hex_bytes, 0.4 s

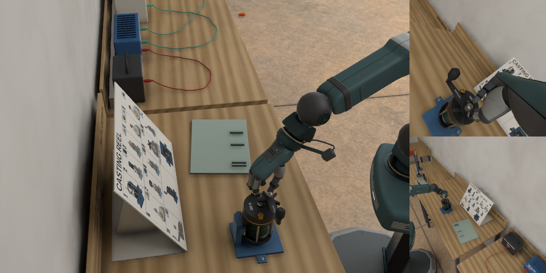R 145 791 692, 0 100 0, -91 0 -41, 9, tips 13 28 125, 15 61 125, 6 44 74. Base. Camera 969, 0 66 75, 100 0 0

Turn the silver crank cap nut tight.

92F7D4802817800766F6180A82D7F98008008008008008008008007F8
